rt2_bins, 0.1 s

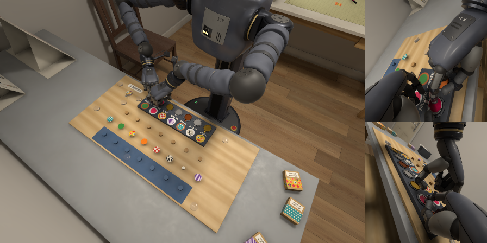R 395 -110 833, 21 28 -94, 56 75 35, 0, tips 33 78 94, 28 104 123, 5 41 64, -10 37 58, -22 37 55. L 423 -46 859, 0 0 -100, -79 61 0, 20, tips 17 -23 106, 17 -71 108, 6 -43 74, -10 -40 66, -21 -39 59. Base. Camera 785 420 1582, -41 -36 -84, -67 74 1

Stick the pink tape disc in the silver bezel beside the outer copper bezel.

0 126 127 124 128 128 128 255 128 128 128 128 128 128 128 128 128 128 128 128 128 128 128 128 128 128 128 128 128 203 128 128 128 128 128 128 128 128 128 128 128 128 128 128 128 128 128 128
